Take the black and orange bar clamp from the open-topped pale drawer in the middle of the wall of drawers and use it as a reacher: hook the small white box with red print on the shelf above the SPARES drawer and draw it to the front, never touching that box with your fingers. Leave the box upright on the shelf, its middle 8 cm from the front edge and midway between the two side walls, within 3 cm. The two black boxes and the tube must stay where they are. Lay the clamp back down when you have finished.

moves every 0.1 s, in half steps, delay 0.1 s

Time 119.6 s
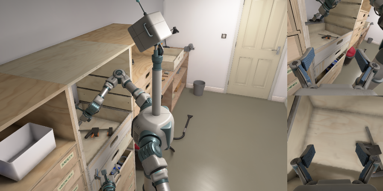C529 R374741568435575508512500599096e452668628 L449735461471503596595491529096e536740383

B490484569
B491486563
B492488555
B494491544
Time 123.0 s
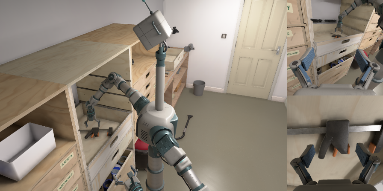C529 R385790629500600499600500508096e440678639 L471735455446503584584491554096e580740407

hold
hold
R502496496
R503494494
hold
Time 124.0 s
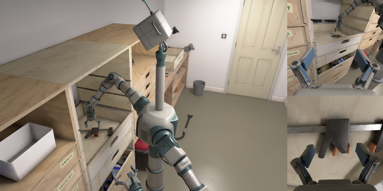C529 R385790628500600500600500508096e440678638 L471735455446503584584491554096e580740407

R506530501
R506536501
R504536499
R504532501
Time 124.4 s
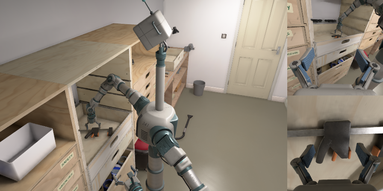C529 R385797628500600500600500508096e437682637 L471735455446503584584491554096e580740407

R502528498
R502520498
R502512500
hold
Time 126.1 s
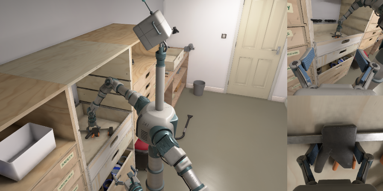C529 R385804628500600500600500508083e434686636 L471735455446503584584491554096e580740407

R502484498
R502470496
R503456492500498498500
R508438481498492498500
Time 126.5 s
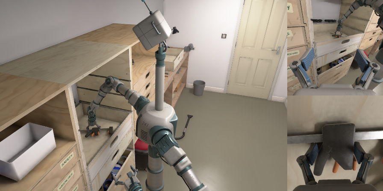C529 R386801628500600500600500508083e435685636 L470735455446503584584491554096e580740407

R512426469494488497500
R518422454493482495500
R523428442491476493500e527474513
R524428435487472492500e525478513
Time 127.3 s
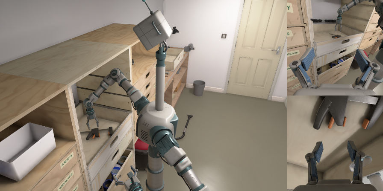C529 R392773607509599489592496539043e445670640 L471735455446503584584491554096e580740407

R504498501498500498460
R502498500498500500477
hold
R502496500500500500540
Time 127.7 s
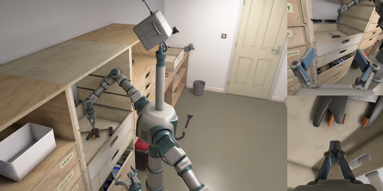C529 R392773607510599488592496540000e445671640 L471735455446503584584491554096e580740407

R502498502500500500540
R501504506502502502540
R498512514504504502540
R495520524506506503540
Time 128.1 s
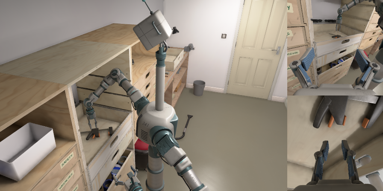C529 R392774608509599488592496539043e445671640 L471735455446503584584491554096e580740407

R492530531505510505540
R489538537507512507531
R489540541509512507500
R489538541509512507500
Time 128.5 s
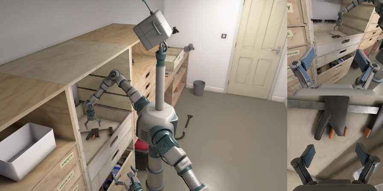C529 R390782615505600493595498532096e443673640 L471735455446503584584491554096e580740407

R489536539509510505500
R492530533507510505500
R495520524505508505500
R498512516504504502500
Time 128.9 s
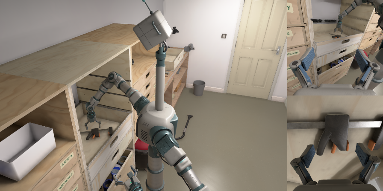C529 R387790623501600498597499524096e440677639 L471735455446503584584491554096e580740407

R501504508
hold
R502496498
hold
hold
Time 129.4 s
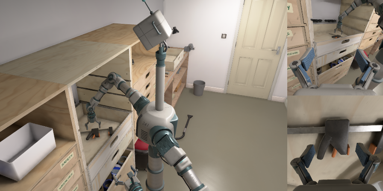C529 R387791625500600499597500523096e440678638 L471735455446503584584491554096e580740407

hold
R504502501
R504508501502502500500
R504518501
R502526500
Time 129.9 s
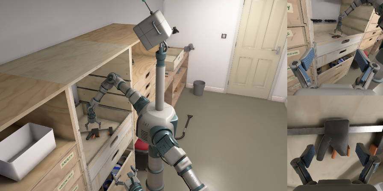C529 R387794625500600500598500522096e438679637 L471735455446503584584491554096e580740407

R502530500500500502500
R504530501
R504528499
R502524498
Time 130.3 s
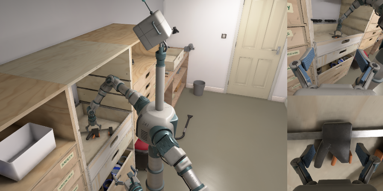C529 R387801625500600500598500522096e435684636 L471735455446503584584491554096e580740407

R502516500
R502508500
R502502498
hold
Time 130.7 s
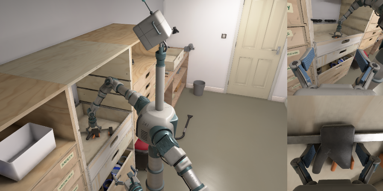C529 R387804625500600500598500522096e434686635 L471735455446503584584491554096e580740407

hold
R502496500500500500460
R502496500500500500460
R504496499500502500460
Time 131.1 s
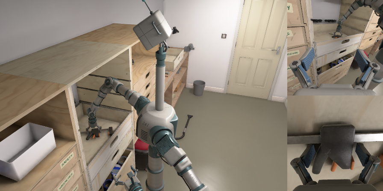C529 R387804625500600500598500522088e434686635 L471735455446503584584491554096e580740407

R504496499500502500460
R504498499500500500490
R504498501500500500490
R504498501500500500490
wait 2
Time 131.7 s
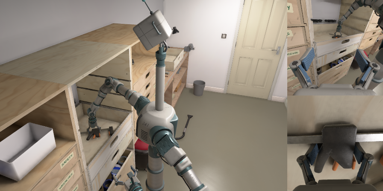C529 R387804625499600500598501521083e434686635 L471735455446503584584491554096e580740407

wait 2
R502492500
R502486498
R502470496500498500500
R505456493
R506442483498494498500e519474510
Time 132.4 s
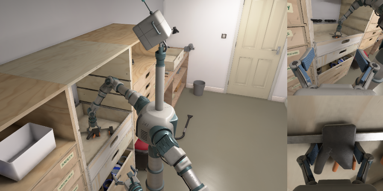C529 R387801625499600500598501522083e436682636 L470735455446503584584491554096e580740407

R510428469497488496500e525470513
R516420456493482495500e525466511
R521424444491478493500e521468507
R525418433489474491500
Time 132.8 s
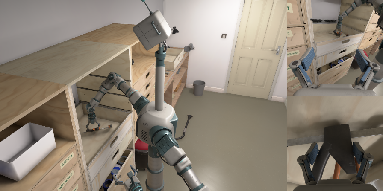C529 R389789620501600497595500530082e441677639 L471735455446503584584491554096e580740407

R525416427489472489500
R526416425489470489500
R528418425487470488500
R528416425488472486500
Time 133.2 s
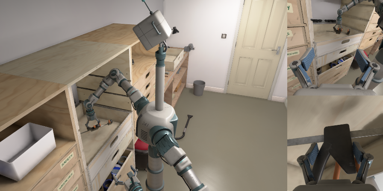C529 R393773605510599490587496549082e444670639 L471735455446503584584491554096e580740407

R527418427490472487500
R527418427492470487500
R529418427494470487500
R535418434497472492500
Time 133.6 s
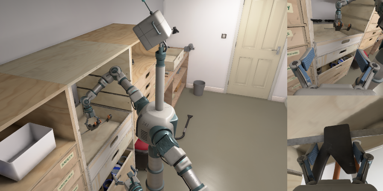C529 R399755587523596486572493569082e444662634 L471735455446503584584491554096e580740407

R542418443498472498500
R550416454503474506500e523462491
R557414465508476513500
R562414476510476519500
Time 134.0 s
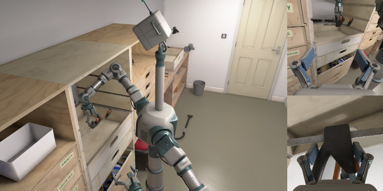C529 R407740577525596491558492581082e447656632 L470735455446503584584491554096e580740407

R565414480509476521500
R567414482509476523500
R567414482509476525500
R565416482509476527500
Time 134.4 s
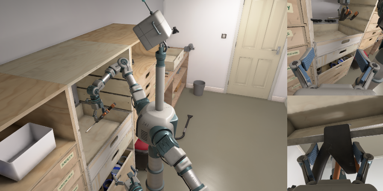C529 R422721572507600501542496591082e465644634 L471735455446503584584491554096e580740407

R565416482509478527500
R565416482507478527500
R565416482505478527500
R563416482503478527500e563496512
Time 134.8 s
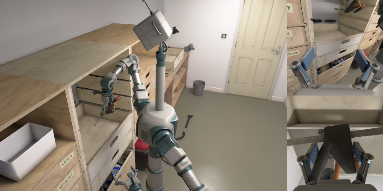C529 R434705568487599506528498596082e477640635 L471735455446503584584491554096e580740407

R561420482501480524500
R552432484499482520500
R540446489500486516500
R527460491500490512500
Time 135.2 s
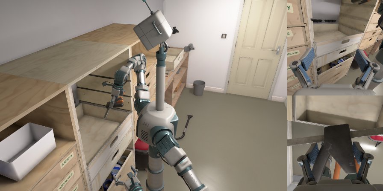C529 R447690564468595503513502599082e491640638 L471735455446503584584491554096e580740407

R517472494499494508500
R508484499
hold
R502494502502500500500
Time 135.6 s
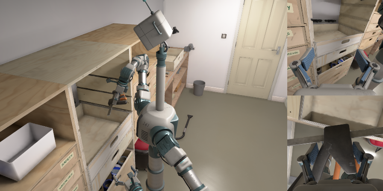C529 R451684563462592500508503600082e495640639 L471735455446503584584491554096e580740407

hold
R502496500
R496500501502502498500
R489508505501504496500
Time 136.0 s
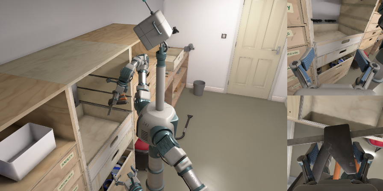C529 R450685563462592501508502600082e494640638 L471735455446503584584491554096e580740407

R477520507501506494500
R464532512501508490500
R452544516500512486500
R441554517500514484500
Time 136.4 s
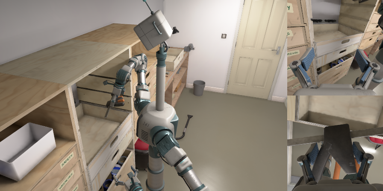C529 R444691564469595503514501599082e488639637 L471735455446503584584491554096e580740407

R435562518500516482500
R435564520498516482500e430510493
R435564520498516482500e428516493
R433564520498516482500e431514487
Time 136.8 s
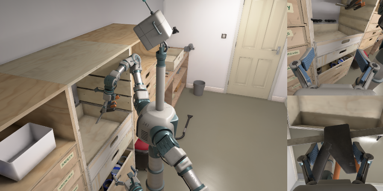C529 R431704568482598505524500597082e477640636 L471735455446503584584491554096e580740407

R433564518496518481500e434516483
R435562516496518481500e436518484
R435562516496516481500e432524481
R435562518494516483500e434528482
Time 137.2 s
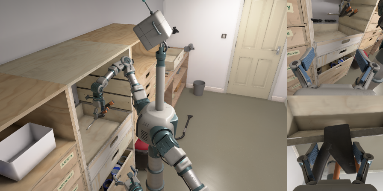C529 R416720572498600503536498593082e462645633 L471735455446503584584491554096e580740407

R433564518494518483500
R433564516494518481500
R434562514492518483500
R435562516492518485500
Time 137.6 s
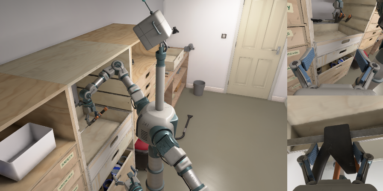C529 R399738576514599497548495587082e444654628 L471735455446503584584491554096e580740407

R441562523494520487500
R452560528493522489500
R469558538497524496500
R484556550500526502500
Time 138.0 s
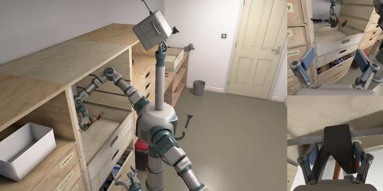C529 R387753581523597489561494579082e435664626 L471735455446503584584491554096e580740407

R500552564503530506500
R513552574507530509500e523528543
R519552575509532511500e527524542
R519550575509532511500
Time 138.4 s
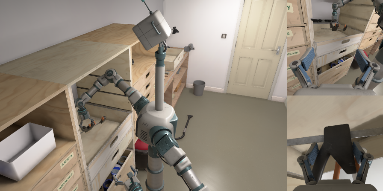C529 R387767596515598487577497564082e440670635 L471735455446503584584491554096e581740407

R518550577511532509500
R519550573513530508500
R516548565511528507500
R514542552509522505500
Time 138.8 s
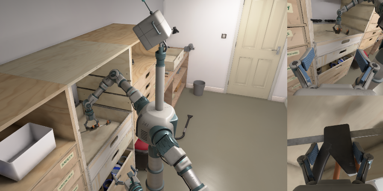C529 R390779611506599491589499546082e444673640 L471735455446503584584491554096e580740407

R511538538510516503500
R509534523508510501500
R507530511506506501500
R504526501504502501500
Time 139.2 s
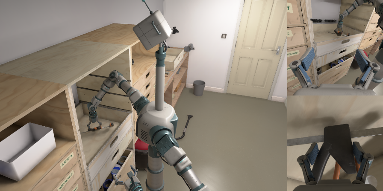C529 R392790620501600497594500533082e442677640 L471735455446503584584491554096e580740407

R502526496504500501500
R504526499
R504526501502500500500
R504528501502500502500
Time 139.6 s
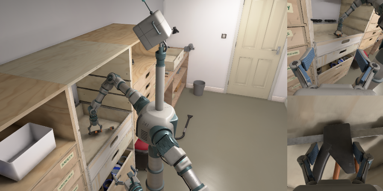C529 R392797620501600499595500532082e437680637 L471735455446503584584491554096e580740407

R504524501
R506520499500500498500
R506518501
R504514502499500496490
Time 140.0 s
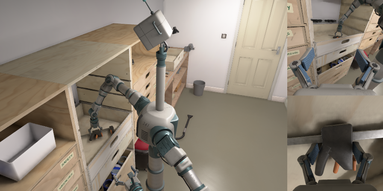C529 R392801620498600501594502533081e435681635 L471735455446503584584491554096e580740407

R505512505
R507508505
hold
hold
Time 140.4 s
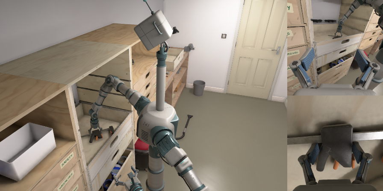C529 R391802620496600500594503533080e435682635 L471735455446503584584491554096e580740407

hold
hold
R507504505
R507502505501500492516
R507500505
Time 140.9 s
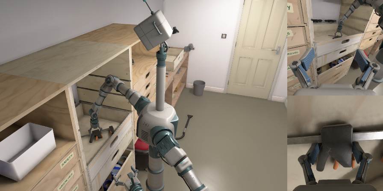C529 R391802620497600500594503533080e435682635 L471735455446503584584491554096e580740407

R507496505
R504490502
R504486502
R503480506500498498500
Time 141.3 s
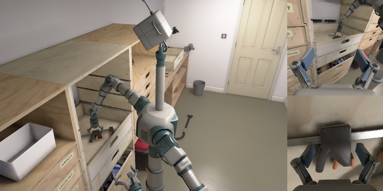C529 R391801621499600501594500533096e435681635 L471735455446503584584491554096e580740407

R498474512500496500500
R495476522500492500500
R493482527500490500500
R495488526500492500500
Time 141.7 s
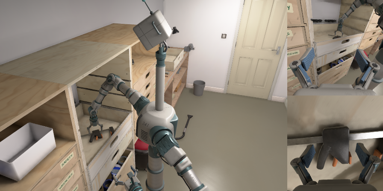C529 R391797624500600501593500537096e439681639 L471735455446503584584491554096e580740407

R496490516500494500500
hold
R502496500
hold
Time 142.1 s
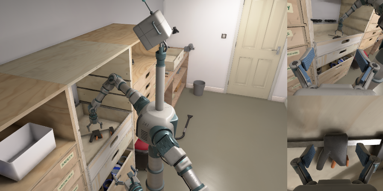C529 R389796627500600500591500540096e440681640 L471735455446503584584491554096e580740407

hold
R502500498
R504504499
R504510497
R505514495
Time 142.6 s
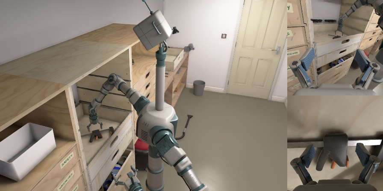C529 R390797627500600501591500540096e440681640 L471735455446503584584491554096e580740407

R505510495
R504506497
R504502499498500500500
hold
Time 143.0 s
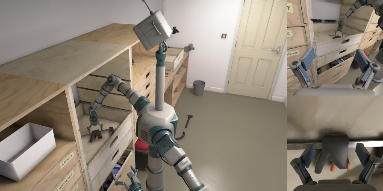C529 R390800626500600501591500540096e438683639 L471735455446503584584491554096e580740407

R502496500
R502494500500500500460
R502496498500500500460
R502496498500500500460
